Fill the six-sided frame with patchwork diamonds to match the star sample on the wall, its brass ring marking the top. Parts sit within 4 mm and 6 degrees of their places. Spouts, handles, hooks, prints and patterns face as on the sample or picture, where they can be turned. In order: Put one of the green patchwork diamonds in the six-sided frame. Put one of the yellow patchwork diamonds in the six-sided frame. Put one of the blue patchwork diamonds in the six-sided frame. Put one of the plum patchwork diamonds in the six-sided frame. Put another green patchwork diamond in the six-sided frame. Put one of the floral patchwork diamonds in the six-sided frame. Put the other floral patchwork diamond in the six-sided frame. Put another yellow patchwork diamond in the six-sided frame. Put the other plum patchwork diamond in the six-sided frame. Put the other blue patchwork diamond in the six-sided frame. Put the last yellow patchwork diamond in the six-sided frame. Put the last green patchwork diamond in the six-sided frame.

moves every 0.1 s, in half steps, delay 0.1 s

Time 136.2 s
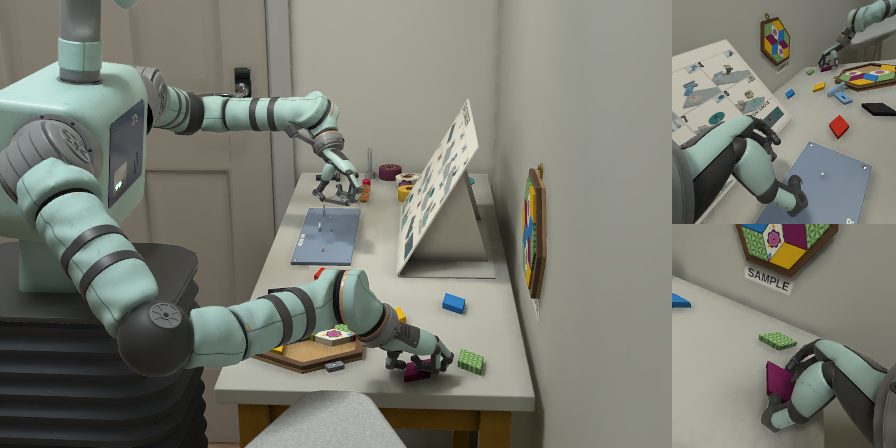C520 R527677576507590543599500484022t514516591i514563592m506536562e444632513 L493655705477591464416500554031t513491591i513431591m505463562e414618752

Rt499498499i500499499
Rt499500499i500497499m500500499
Rt499503499i500496498m500500497
hold
R498490499t501505499i501496499m500500497
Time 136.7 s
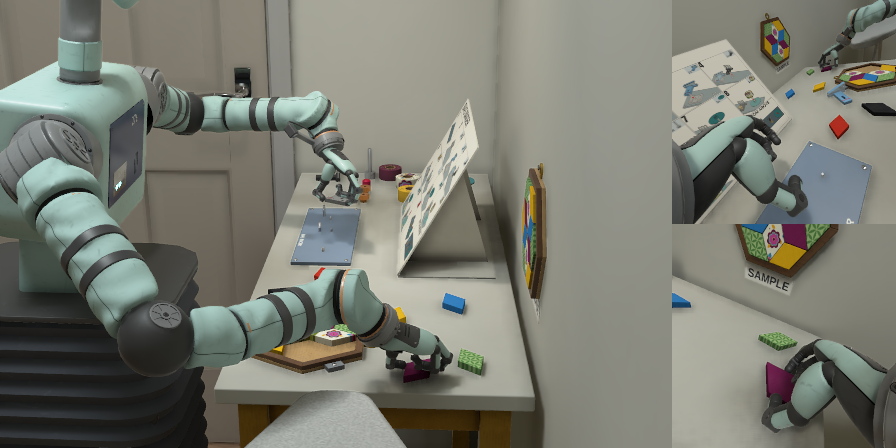C520 R527677576507590543599500484020t513515590i514561591m506536560e444632513 L493655705477591464416500554031t513491591i513431591m505463562e414618752

R500478498i501495499m500500497
R494466501
R482460504498500500500m500500497
R465464510498498500500
R449476518i500495499m500500498
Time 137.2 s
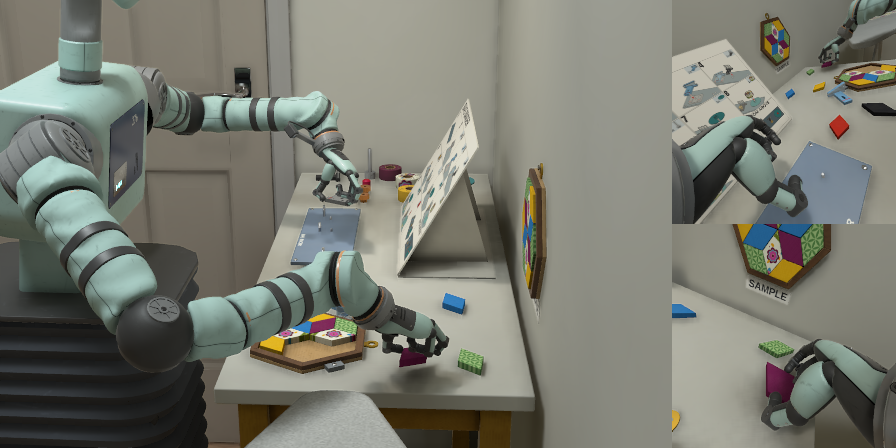C520 R525670577507590542599500484020t514516591i514561591m506537556e444629511 L493655705477591464416500554031t513491591i513431591m505463562e414618752

R434486524500496500500t499503499i500496499m500501498
R424492526499494502500i500495499m500501499
R419496530499494502500t500504499
R417498532499494502500i501494498e477510491
R417500530m500500499e478512495
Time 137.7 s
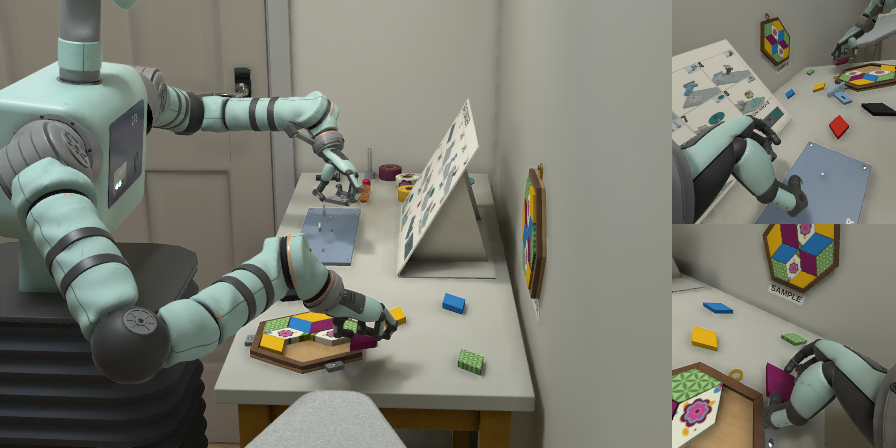C520 R505668584505591542599500488020t514517591i514561592m506537554e437631508 L493655705477591464416500554031t513491591i513431591m505463562e414618752

R415504531498496500500
R421506529498494500500
R432504525499494502500
R449506518t500503499i501495499
R466510512t500502499i501497499m500500501
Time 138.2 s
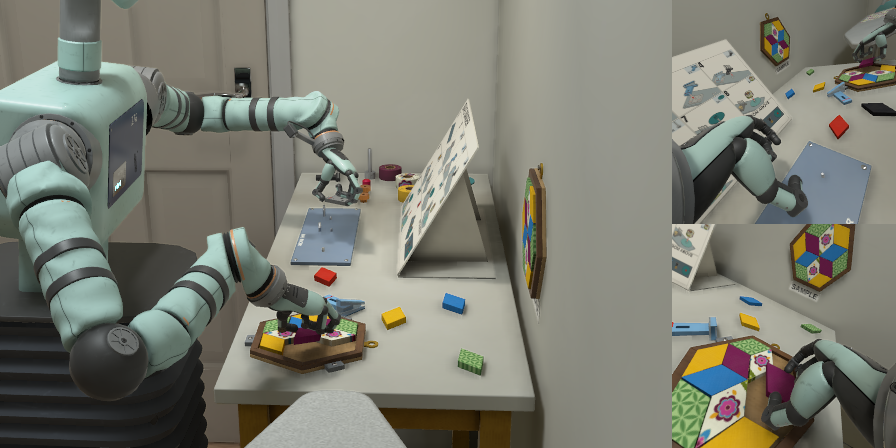C520 R484669592502592540600501492020t514517591i514561592m506537553e430636507 L493655705477591464416500554031t513491591i513431591m505463562e414618752

R481508505i500497499m500500502
R492502502500498500500m500500503
hold
hold
hold
R498502499504498499500
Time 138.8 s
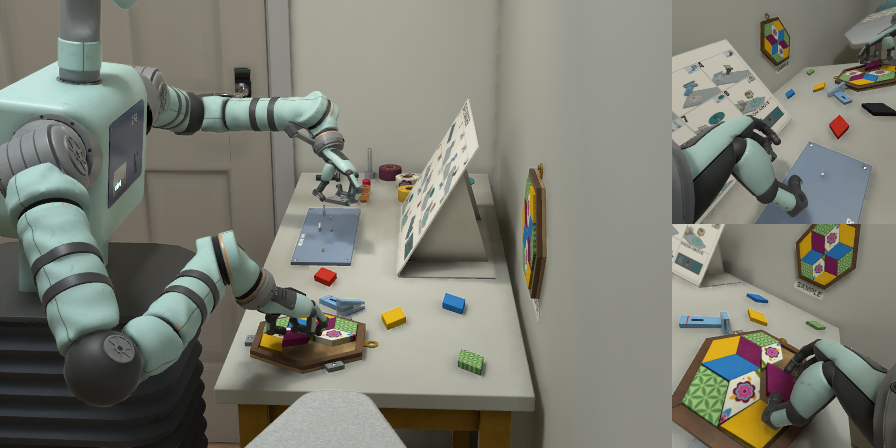C520 R481671593502592540600501493020t514517591i514561592m506537556e428639508 L493655705477591464416500554031t513491591i513431591m505463562e414618752

R497506497507496496500
R497506497505496497500
R498504499
hold
R500500500
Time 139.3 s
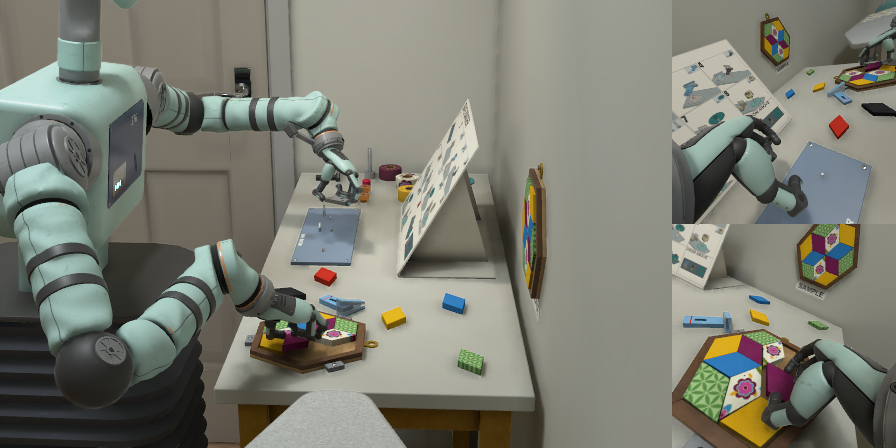C520 R481673593502590543600500496020t514517591i514561592m506537556e426639507 L493655705477591464416500554031t513491591i513431591m505463562e414618752

R500502500503500505500t499501499m500499501
R500506498504502509500
R500506498505502513500
R498502499508500515500
R496500501
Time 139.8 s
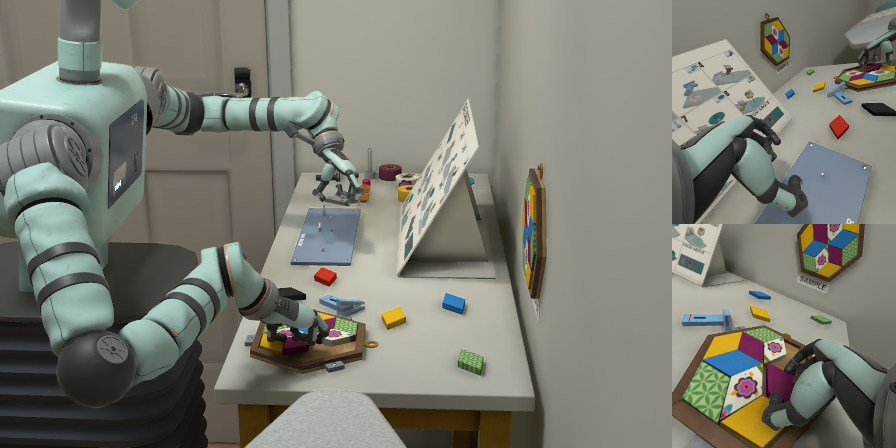C520 R481674594496589546600507495020t514517591i514561592m506536557e427638507 L493655705477591464416500554031t513491591i513431591m505463562e414618752

R495500503
hold
hold
hold
R496496499t500501500i500498500
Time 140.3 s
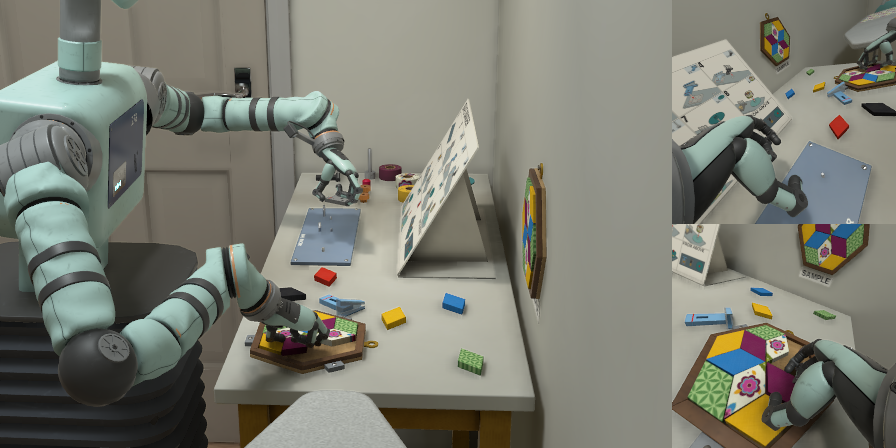C520 R480675594493588547599510495020t514516591i514561592m506536557e427638507 L493655705477591464416500554031t513491591i513431591m505463562e414618752

Rt500501500i500499500
Rt500499500i500501500
Rt500498500i500502500
Rt500497500i500503500
R498498499i500504500m500500502
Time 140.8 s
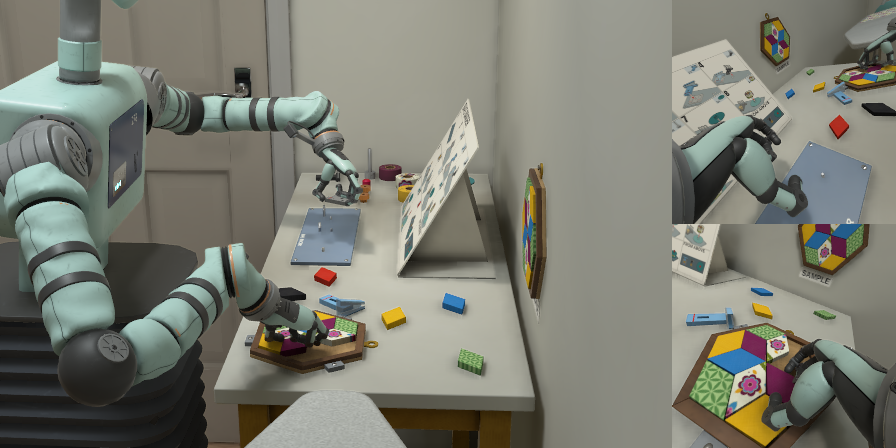C520 R480675594493588547599510495021t514516591i514562592m506536557e427638507 L493655705477591464416500554031t513491591i513431591m505463562e414618752

Rm500500503
R498496499t499498500m500500504
R498486499t498497500i499502500e510490498
R500476500t499498500m500500502
R510466506
